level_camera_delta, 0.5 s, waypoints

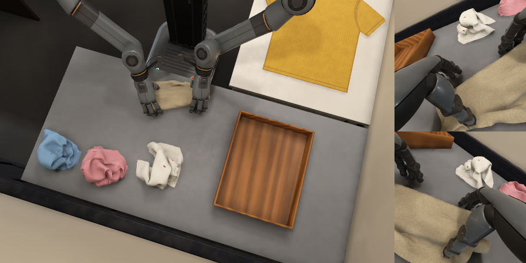R -164 1144 368, 22 97 1, 6 -1 -100, 92, tips 17 -8 123, 28 100 125, 6 101 125, -17 101 121. L -18 1140 378, -22 97 -3, -8 1 100, 92, tips 15 7 124, 29 -102 124, 6 -102 125, -18 -102 121. Base. Camera 1165, 0 98 20, 100 0 0

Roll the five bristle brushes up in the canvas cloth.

R500500500500500500499t500501500i500500500m500499500r500500500 L499492510505498500504t501505499i501498500m500497500r499497500 B500500500
